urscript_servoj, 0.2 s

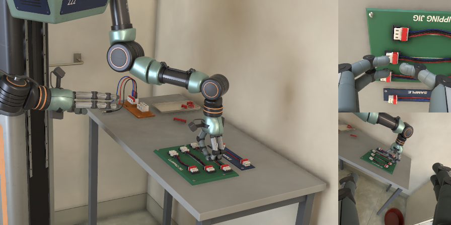R joints -59 43 132 -62 30 136, 247 -134 279, 47 83 -29, 84 -32 45, 126, tips 0 -75 146, 12 74 147, -12 74 147. L joints 7 -6 81 -6 -87 -36, 454 195 52, 0 0 -100, -79 61 0, 15, tips 0 16 130, 12 -15 131, -12 -15 131. Torso joints 874. Base. Camera 923 -1211 736, -38 86 -34, 90 42 6
servoj([-1.0218, 0.7429, 2.2952, -1.0833, 0.5239, 2.3702]) # right
rq_move(0) # right
set_thumb([0.000, -0.075, 0.146]) # right
set_index([0.012, 0.074, 0.147]) # right
set_middle([-0.012, 0.074, 0.147]) # right
servoj([0.1225, -0.1036, 1.4052, -0.0999, -1.5240, -0.6356]) # left
rq_move(226) # left
set_thumb([0.000, 0.016, 0.130]) # left
set_index([0.012, -0.015, 0.131]) # left
set_middle([-0.012, -0.015, 0.131]) # left
set_torso([0.874])
set_base([0.000, 0.000, 0.0000])

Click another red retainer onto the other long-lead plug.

servoj([-1.0106, 0.7099, 2.3042, -1.1598, 0.5397, 2.4320]) # right
servoj([0.1280, -0.0902, 1.3942, -0.0817, -1.5200, -0.6369]) # left
rq_move(225) # left
set_index([0.012, -0.016, 0.131]) # left
set_middle([-0.012, -0.016, 0.131]) # left
set_base([0.006, 0.015, 0.0000])
